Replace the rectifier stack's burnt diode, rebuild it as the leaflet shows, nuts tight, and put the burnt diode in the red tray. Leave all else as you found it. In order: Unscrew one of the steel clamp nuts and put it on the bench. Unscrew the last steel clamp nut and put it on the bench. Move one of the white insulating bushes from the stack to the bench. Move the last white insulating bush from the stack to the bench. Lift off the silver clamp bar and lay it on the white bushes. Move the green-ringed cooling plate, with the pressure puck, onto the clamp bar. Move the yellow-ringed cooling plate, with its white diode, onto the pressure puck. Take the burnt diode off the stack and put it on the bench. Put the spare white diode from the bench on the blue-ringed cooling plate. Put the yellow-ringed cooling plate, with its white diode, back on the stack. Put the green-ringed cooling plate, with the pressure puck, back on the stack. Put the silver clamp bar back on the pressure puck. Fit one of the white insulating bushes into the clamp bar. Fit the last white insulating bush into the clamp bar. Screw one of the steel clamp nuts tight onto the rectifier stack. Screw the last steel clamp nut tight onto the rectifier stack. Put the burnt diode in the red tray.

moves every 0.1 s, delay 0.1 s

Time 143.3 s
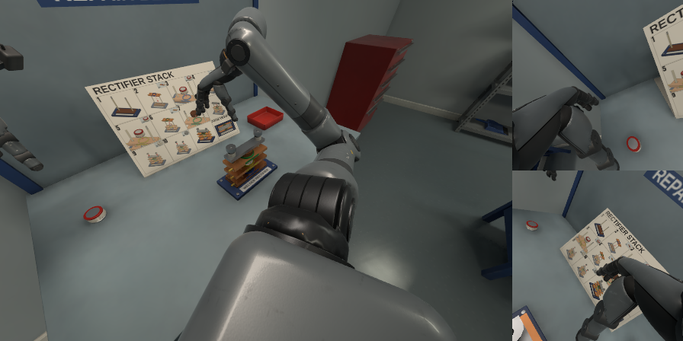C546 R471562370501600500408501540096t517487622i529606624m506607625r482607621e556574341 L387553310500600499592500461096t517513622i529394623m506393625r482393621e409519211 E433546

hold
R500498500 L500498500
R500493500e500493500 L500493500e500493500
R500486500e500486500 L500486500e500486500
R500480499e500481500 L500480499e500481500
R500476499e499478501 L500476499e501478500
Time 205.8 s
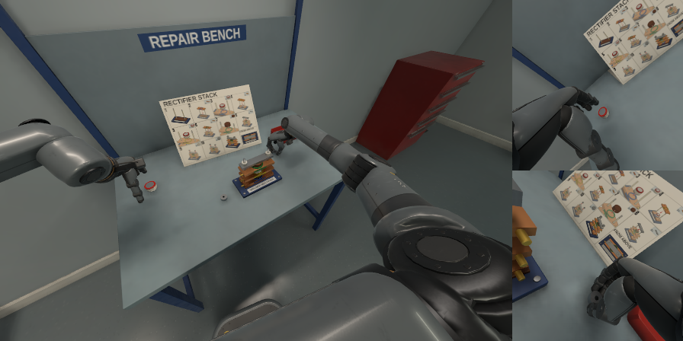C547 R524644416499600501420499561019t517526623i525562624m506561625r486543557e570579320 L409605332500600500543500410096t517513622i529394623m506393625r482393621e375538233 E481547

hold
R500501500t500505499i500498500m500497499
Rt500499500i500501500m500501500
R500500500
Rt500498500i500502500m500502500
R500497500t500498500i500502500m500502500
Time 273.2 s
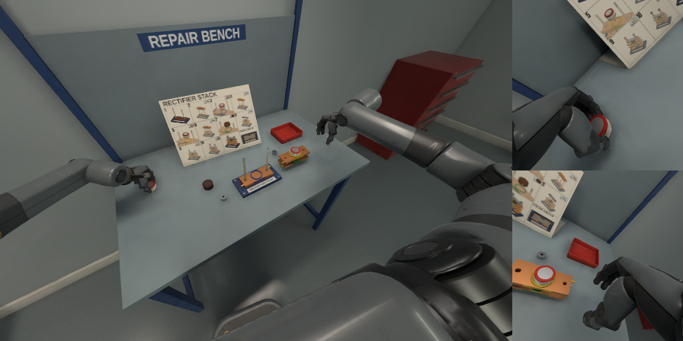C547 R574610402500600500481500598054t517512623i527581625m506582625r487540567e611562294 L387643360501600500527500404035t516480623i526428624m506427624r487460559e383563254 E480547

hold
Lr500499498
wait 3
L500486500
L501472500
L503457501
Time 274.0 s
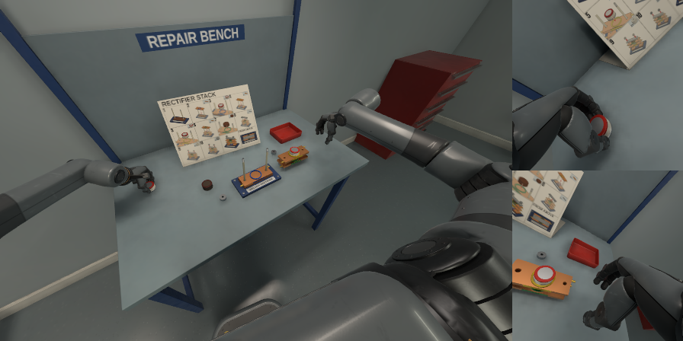C547 R574610402500600500481500598054t517512623i527581625m506582625r487540567e611562294 L387642360500600500528500404035t516480623i526428624m506427624r487458556e383562253 E480547

L507450500
L512446501
L518448502
L526451503
L533457504499499500500
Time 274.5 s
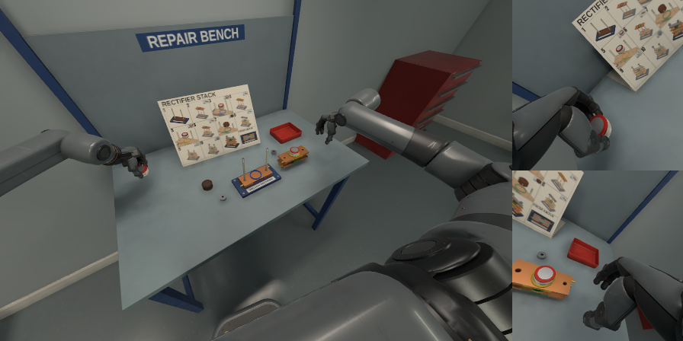C547 R574610402500600500481500598054t517512623i527581625m506582625r487540567e611562294 L393614361500600500528500404035t516480623i526428624m506427624r487458556e380549251 E480547

L541463505500497500500
L547471505500495500500e511483519
L551479506500495500500e514486522
L553486506500496500500e517489525
L554492506499496500500e520493527
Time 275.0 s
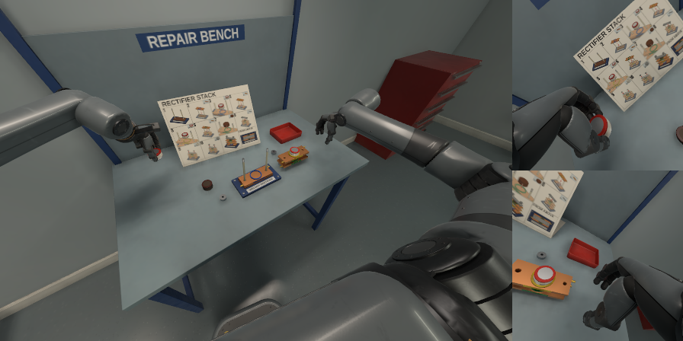C547 R574610402500600500481500598054t517512623i527581625m506582625r487540567e611562294 L414599364500600501534501406035t516480623i526428624m506427624r487458556e385542258 E480547

L555495506500496500500e523497529
L555498506500496500500
L555499506500496500500t505469491r500499500
L554499507500496500500
L554499507500497500500
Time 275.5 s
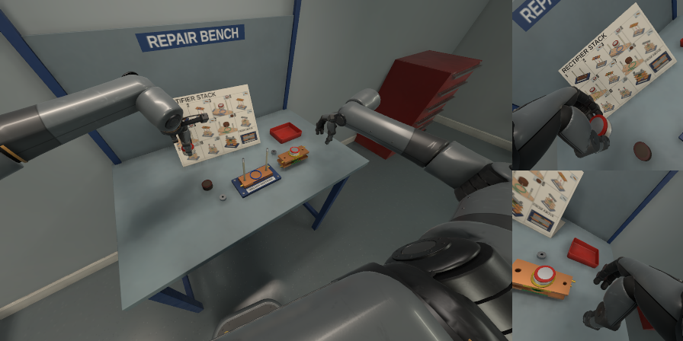C547 R574610402500600500481500598054t517512623i527581625m506582625r487540567e611562294 L443596367500600500541500409035t517480623i526428624m506427624r486458556e397540273 E480547

L555499506500497500500
L555499506500496500500
L555499506501496499500
L555499506501496499500
L554499506500497500500
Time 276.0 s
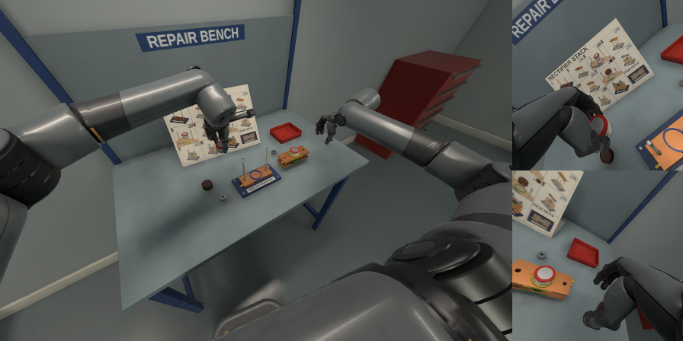C547 R574610402500600500481500598054t517512623i527581625m506582625r487540567e611562294 L475596371501600501548500412035t517480623i526428624m506427624r486457556e423540289 E480547

L552499506500497500500
L546500505501497500500
L536503503501497500500
L523510502
L512519502
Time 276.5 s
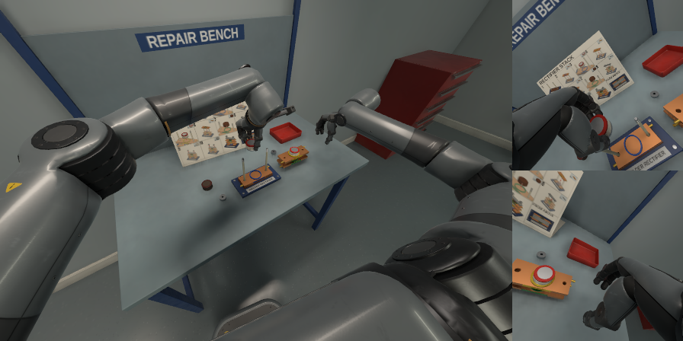C547 R574610402500600500481500598054t517512623i527581625m506582625r487540567e610562294 L498597374500600501553500415035t517480623i526428624m506427624r486457556e443540292 E480547

L504532501
L501543500
L500549500
L500548500
L500540499
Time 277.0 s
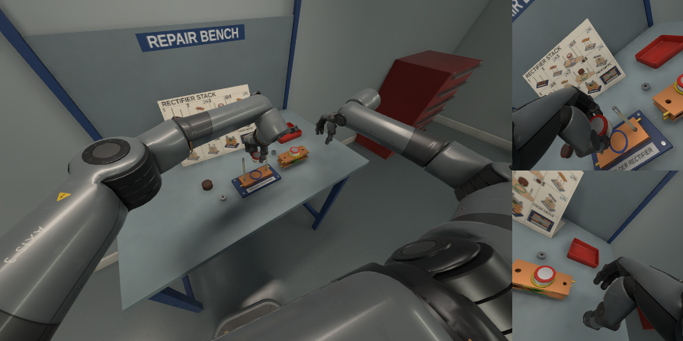C547 R574610402500600500481500598054t517512623i527581625m506582625r487540567e611562294 L501618374501600501553500415035t517480623i526428624m506427624r486457556e450552292 E480547

L500529499
L500515499
L500504499
hold
L499499500500499500500
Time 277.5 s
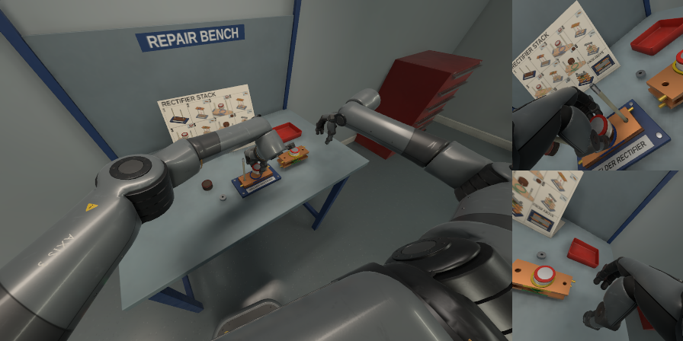C547 R574610402500600500481500598054t517512623i527581625m506582625r487540567e611562294 L502629374501600501553501415035t517480623i526428624m506427624r486457556e452556292 E480547

hold
hold
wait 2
L499502499
L498504499
L498504499
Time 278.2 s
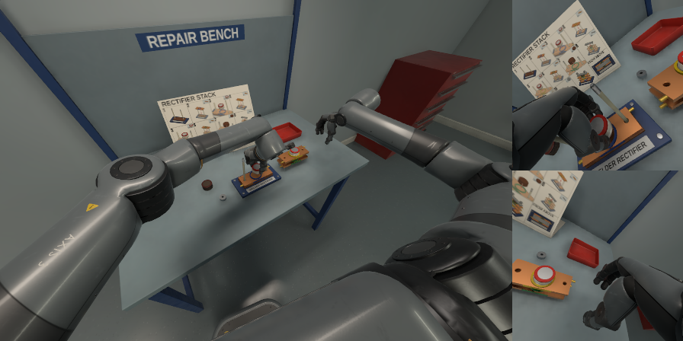C547 R574610402500600500481500598054t517512623i527581625m506582625r487540567e611562294 L501630374501600501554501416035t517480623i526428624m506427624r486457556e452557292 E480547

L498504499
L498504498
L498504498
L498504499
L498504499
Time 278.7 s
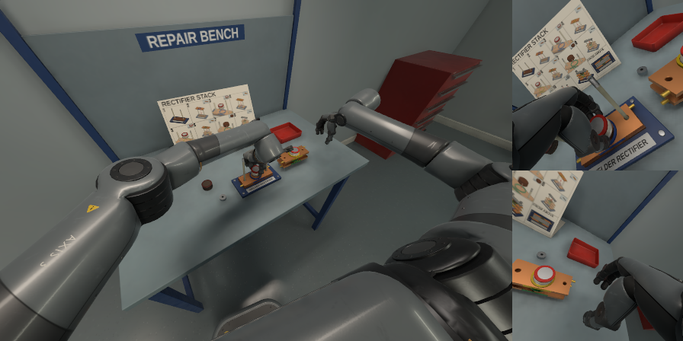C547 R574610402500600500481500598054t517512623i527581625m506582625r487540567e611562294 L500632374500600501554501416035t517480623i526428624m506427624r486457556e451557292 E480547

L499504499500500501500e500506499
L500504499
L500504499
L499504500
L500505500
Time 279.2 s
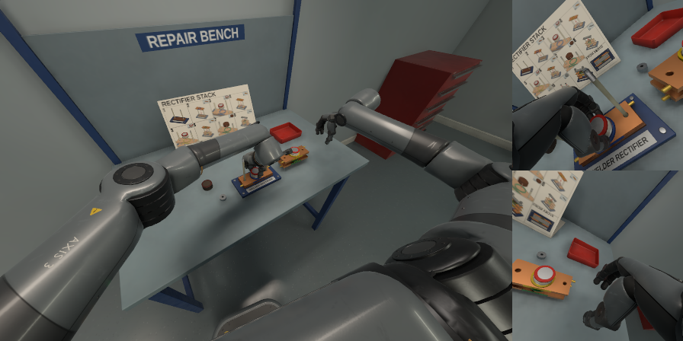C547 R574610402500600500481500598054t517512623i527581625m506582625r487540567e611562294 L500635373500600501554501416035t517480623i526428624m506427624r486457556e452560291 E480547

L500505500
L500506499
L500500500
hold
hold
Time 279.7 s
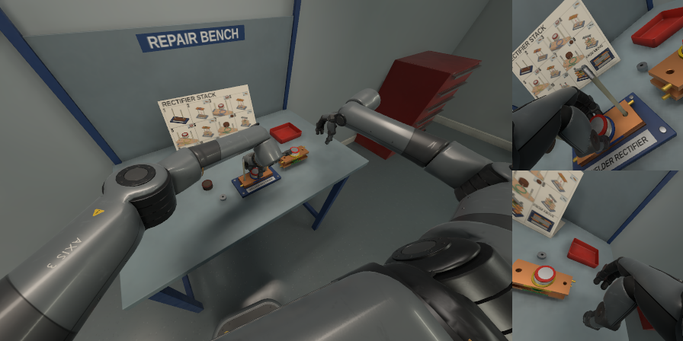C547 R574610403500600500481500598054t517512623i527581625m506582625r487540567e611562295 L500635374500600501554501416035t517480623i526428624m506427624r486457556e452560292 E480547

hold
hold
hold
Rt500499500i500502500m500501500 Lt503474493i499514497m500512497
Rt500495500i501506500m500505500 L500501499t501489498i500506499m500505499
Lt500501500i500499500m500499500
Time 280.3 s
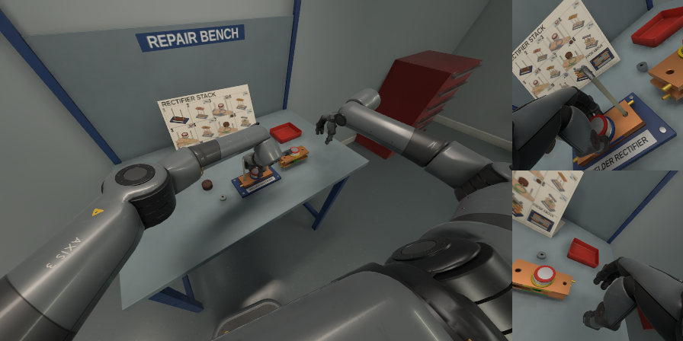C547 R574610402500600500481500598054t517512623i527582625m506582625r487540567e611562294 L500635374500600501554501416035t517480623i526428624m506427624r486457556e452560292 E480547

Ri500503500 Lt500501500i500499500
L500500500t500502500i500499500m500499500
L500497500t500502500i500498500m500498500
L500486500t500504500i500496500m500496500
L500473499t500507500i501493500m500492500r500501505
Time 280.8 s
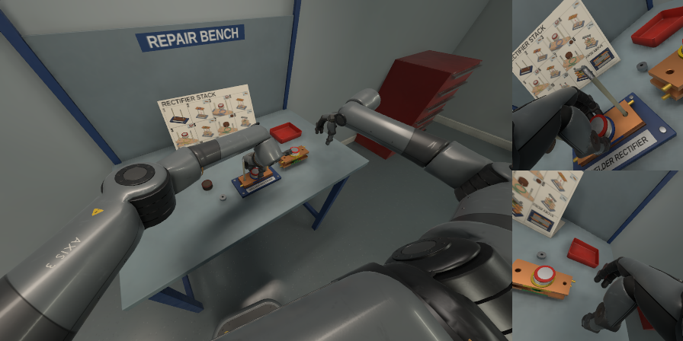C547 R574610402500600500481500598064t517507623i527587625m506587625r487540567e611562294 L500635373500600501554501416041t517483624i526425625m506425624r486457556e452560291 E480547

L500459499t500505500m500494500r500503506
L500450499i500497500m500498500r500502507
L499448500r500501505
L499451500r500500504
L498463499500500500500
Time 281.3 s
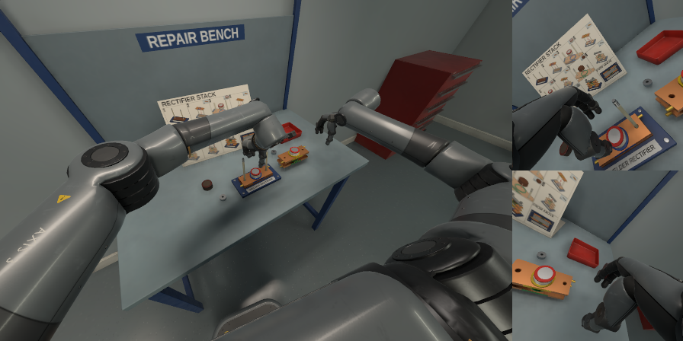C547 R574610402500600500481500598064t517507623i527587625m506587625r487540567e611562294 L500614373500600502554501416053t517488624i527419625m506418624r487460564e447548293 E480547

L495476497
L487488494500501500500
L476495490
L464499484e457499494
R499498500 L455500480499501500500
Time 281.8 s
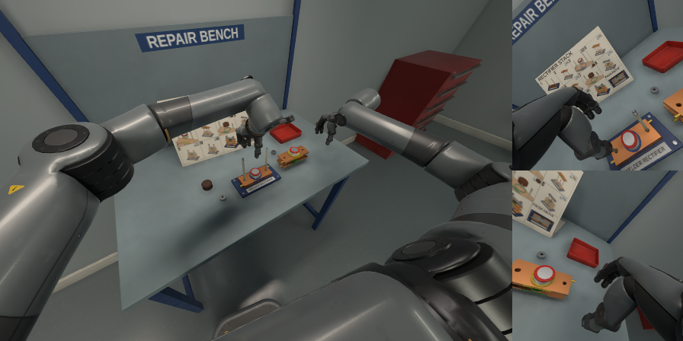C547 R574610402499600500481500598064t517507623i527587625m506587625r487540567e610562294 L494602371500600502553502415053t517489623i527419625m506419624r487460566e438542292 E480547

R498492499 L451500478
R496487499500499500500 L449500477499501500500
R490489499500497500500 L450501476
R482494498500493500500 L449501477499501500500
R471499497500489500500 L449501477499501500500
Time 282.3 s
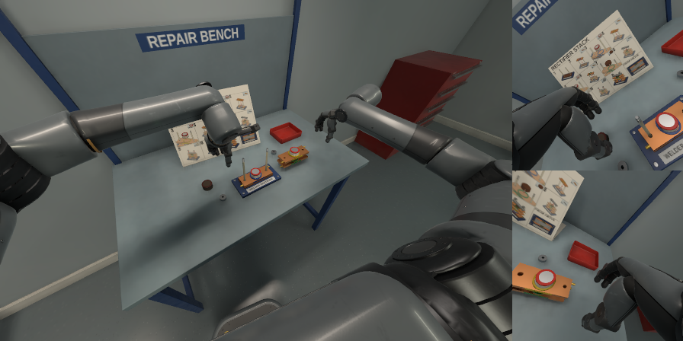C547 R572606402499600500479500598064t517507623i527587625m506587625r487540567e610561295 L469602359500600502552501414053t517489623i527419625m506419624r487460566e411540283 E480547

R461500497500486500500 L449500477499501500500
R457502496500484500500 L449500477499501500500
R459503496501484500500 L449500478
R468510497500487500500 L450500477500501500500
R477516498500491500500 L450500477
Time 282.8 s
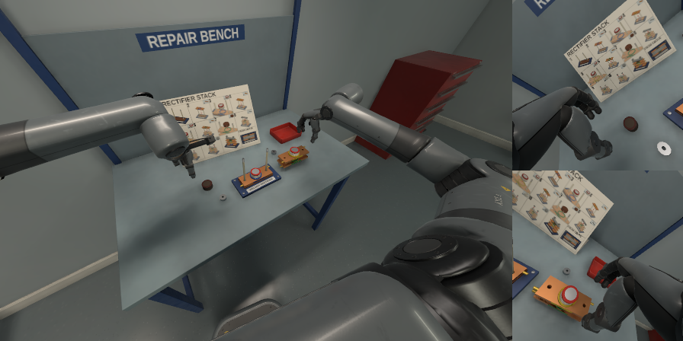C547 R552607401500600500455500589064t517507623i527587625m506587625r487540567e606565300 L442602347500600501550501413053t517489623i527419625m506419624r487460566e389537264 E480547

R486526499 L450500477499501501500
R492533500 L450500477
R497532500 L451500478499501500500
R499525500 L452500479500502500500
R500513499 L458500481
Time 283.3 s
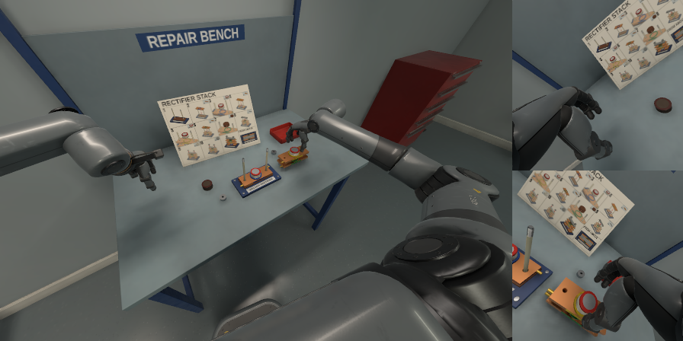C547 R545622400500600499448500585064t517507623i527587625m506587625r487540567e602574302 L412602333500600501548500412053t517489623i527419625m506419624r487460566e376534234 E480547

L467501484
R501500500 L479506490
L489510496
L495508499499500500500
hold
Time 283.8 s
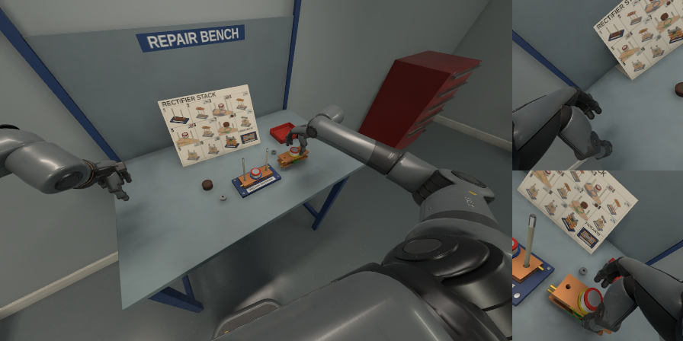C547 R545624400500600500448500585064t517507623i527587625m506587625r487540567e602574302 L399605328500600501547501412053t517489623i527419625m506419624r487460566e375534226 E480547

hold
hold
hold
hold
hold
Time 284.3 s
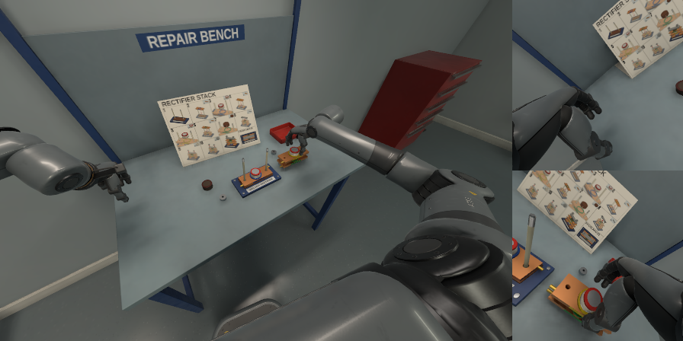C547 R545624400500600500448500585064t517507623i527587625m506587625r487540567e602574301 L399605327500600500547500412053t517489623i527419625m506419624r487460566e375534226 E480547

hold
R499509501t500506500i500495500m500495500
R499518502500499500500
R499522502t500506500i500495500m500495500
R500520502t500505500i500495500m500494500
R500512501i500495500m500494500
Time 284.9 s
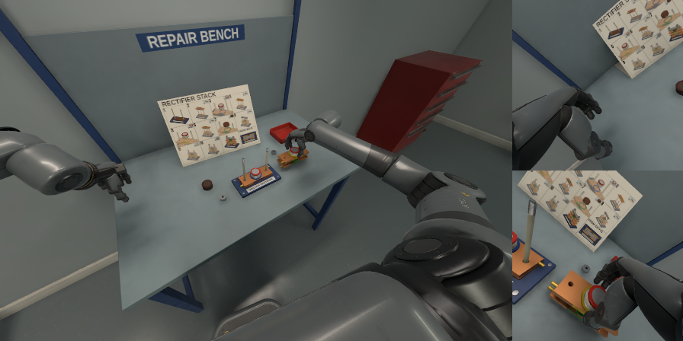C547 R544630401500600500447500585054t517512623i527582625m506582625r487540567e600577302 L399605327500600500547500412053t517489623i527419625m506419624r487460566e375534226 E480547

Rt500505500i500498500m500498499
R500502499t501518498i500493499m500493498r500500498
Rt502530494i499488498m500488496r500500497
Rt503533493i499485498m500485496r500500497
Rt503533492i499484498m500484496r500500497
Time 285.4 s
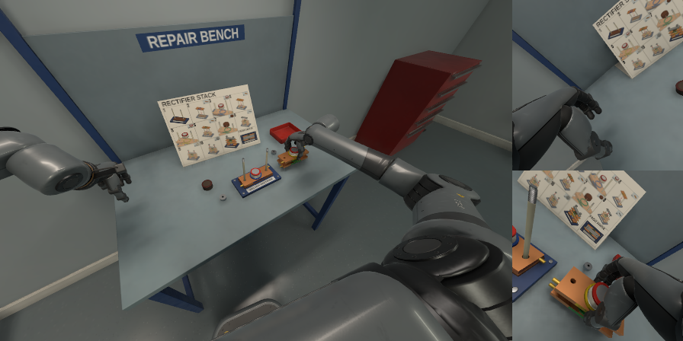C547 R544633401500600500447500585051t516513623i527580625m506580624r487540565e600578302 L399605328500600500547500412053t517489623i527419625m506419624r487460566e375534226 E480547

Rr500500497
Rr500500497
Rr500500497
R500499500
R500494500i499483497r500501497
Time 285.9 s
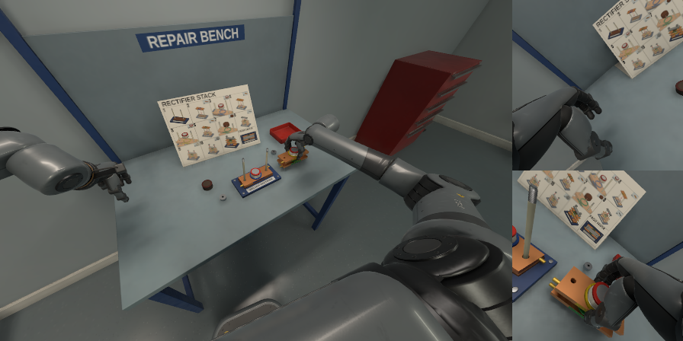C547 R544633401500600500447500585050t516514623i527580625m506580624r487540560e600578302 L399605328500600500547500412053t517489623i527419625m506419624r487460566e375534226 E480547

R500483500
R499470500
R495455498t504533493r500501499
R491446493e506479503
R484447488e505480503
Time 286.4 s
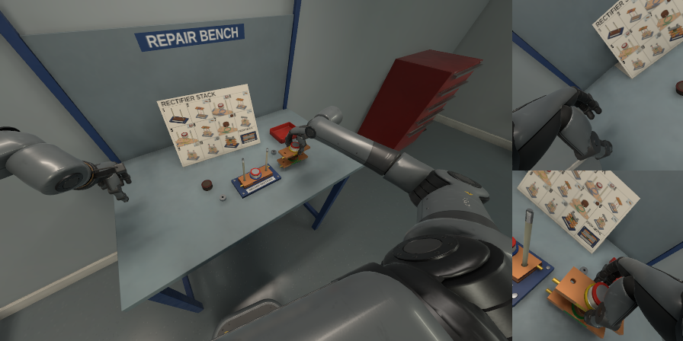C547 R543620400500600500447500585050t516514624i527580625m506580625r487542557e602572302 L399605327500600500547500412053t517489623i527419625m506419624r487460566e375534225 E480547

R477454485e503484503
R469466480e500489504
R463474477
R458483473501499499500
R455490472
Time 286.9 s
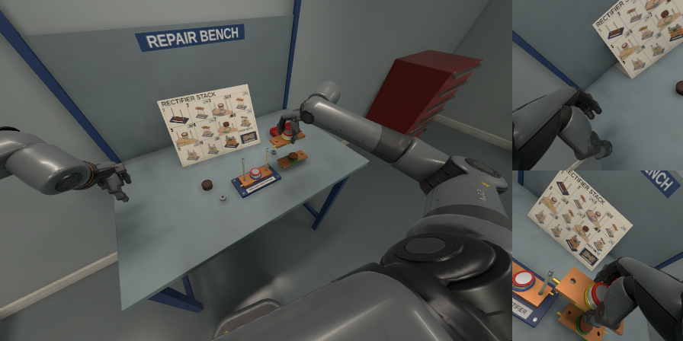C547 R530603392500600500447500585050t517514624i527580625m506580625r487542557e602567303 L399605327500600500547500412053t517489623i527419625m506419624r487460566e375534226 E480547

R455495472
R458496473
R466497478
R476497484
R487497491
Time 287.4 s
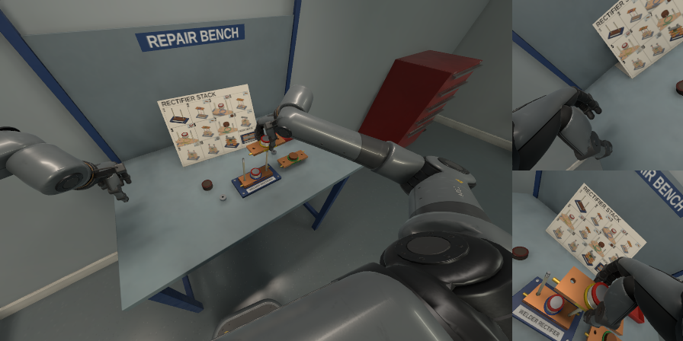C547 R508601378501600501447499585050t517514624i527580625m506580625r487542557e596571308 L399605327500600500547500412053t517489623i527419625m506419624r487460566e375534226 E480547

L501499499
hold
hold
hold
hold
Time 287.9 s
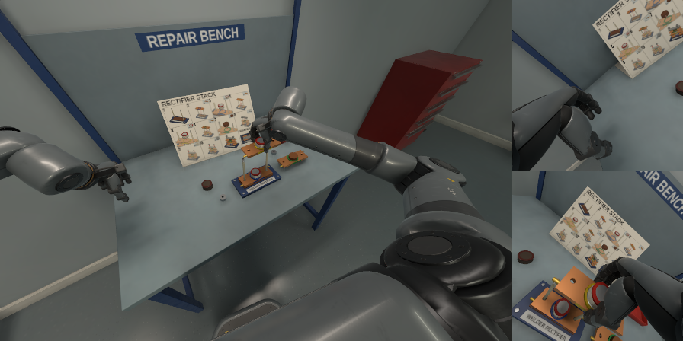C547 R505601376500600501446499584050t517514624i527580625m506580625r487542557e594572309 L399605327500600500547500412053t517489623i527419625m506419624r487460566e375534226 E480547

hold
hold
R493499494
R486502490499499500500
R485505491
R491505494
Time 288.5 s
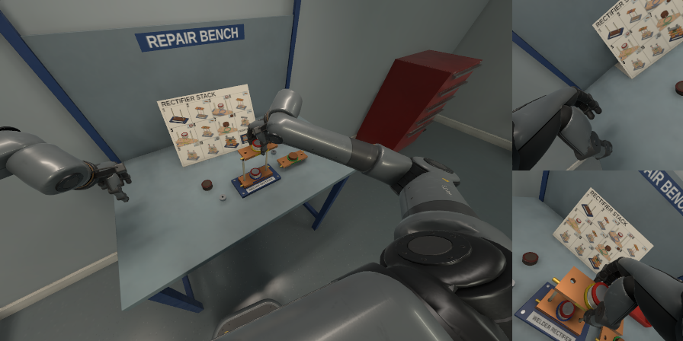C547 R501602374500600500446500584050t517514624i527580625m506580625r487542557e592573310 L399605327500600500547500412053t517489623i527419625m506419624r487460566e375534226 E480547

R496503496
R499499498
hold
hold
R500497499
R500499499
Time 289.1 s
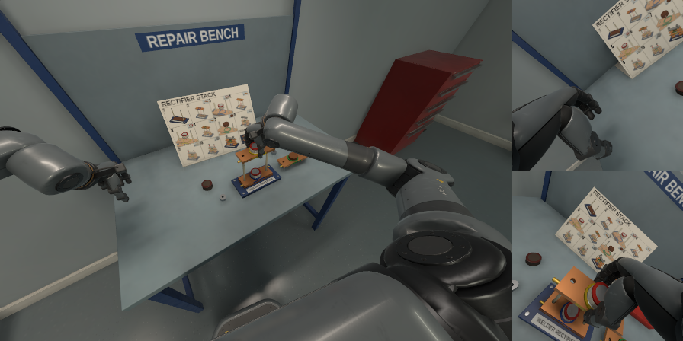C547 R500604373500600500446500584050t517514624i527580625m506580625r487542557e591575310 L399605327500600500547500412053t517489623i527419625m506419624r487460566e375534226 E480547

R500500499
R500501499
R500501499
R500502499
R500501499
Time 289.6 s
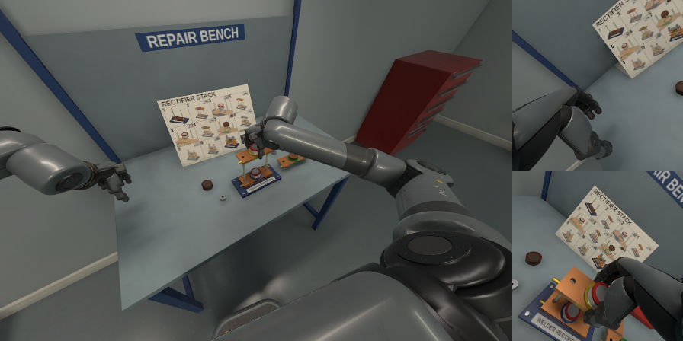C547 R500606373500600500446500584050t517514624i527580625m506580625r487542557e591576310 L399605327500600500547500412053t517489623i527419625m506419624r487460566e375534226 E480547

hold
hold
R500497499
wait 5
R500497498
hold
hold
hold
R500506499
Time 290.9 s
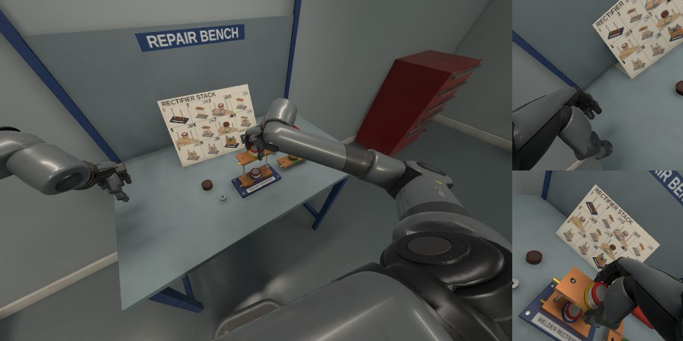C547 R500607373500600500446500584050t517514624i527580625m506580625r487542557e591576310 L399605327500600500547500412053t517489623i527419625m506419624r487460566e375534226 E480547

R500517499
R500527499
R500530500
R500532499
R500531499
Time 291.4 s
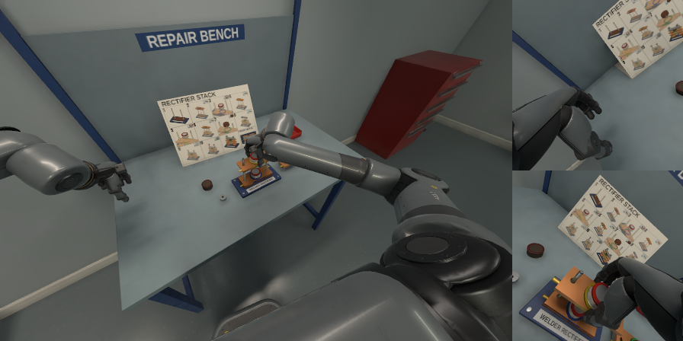C547 R500618373501600500446501584050t517514624i527580625m506580625r487542557e591581308 L399605327500600500547500412053t517489623i527419625m506419624r487460566e375534226 E480547

R500525499
R500518499
R500508499
R500501499
hold
